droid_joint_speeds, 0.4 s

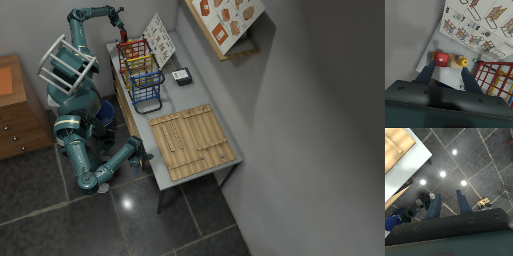R joints 116 70 -117 125 -95 94 -118, 367 -345 310, 3 -27 -96, -16 -95 26, 36. L joints 43 112 -81 68 130 -43 -21, 222 794 272, 34 23 -91, 56 -83 0, 64. Torso joints 445. Base. Camera 425 -958 1854, 15 49 -86, 99 -6 14

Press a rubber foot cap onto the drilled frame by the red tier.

[0.00, 0.00, 0.00, 0.00, 0.00, 0.00, 0.00, 0.67, -0.40, 0.35, 0.63, 0.64, -0.19, 0.00, 0.66, 0.42, -0.001, 0.000, 0.000, 0.000]
